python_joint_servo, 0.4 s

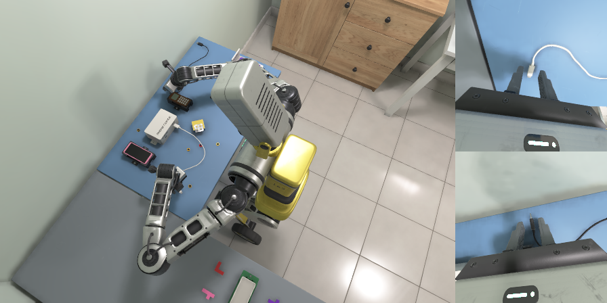R joints 63 32 -62 85 -141 73 46, 630 -171 39, 62 1 -79, 2 -100 0, 29. L joints 93 70 -100 136 -95 84 55, 305 243 35, 0 0 -100, -19 -98 0, 32. Torso joints 318. Base. Camera -25 397 1151, 18 -34 -92, -88 -48 0
right.servo_j([1.099, 0.551, -1.075, 1.481, -2.462, 1.274, 0.800])
right.gripper.move(0.029)
left.servo_j([1.629, 1.222, -1.752, 2.371, -1.650, 1.472, 0.956])
left.gripper.move(0.032)
torso.move(0.318)
base.move(0.000, 0.000, 0.000)

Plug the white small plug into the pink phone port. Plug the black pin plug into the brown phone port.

right.servo_j([1.069, 0.536, -1.089, 1.438, -2.489, 1.222, 0.800])
left.servo_j([1.587, 1.209, -1.798, 2.355, -1.715, 1.423, 0.946])
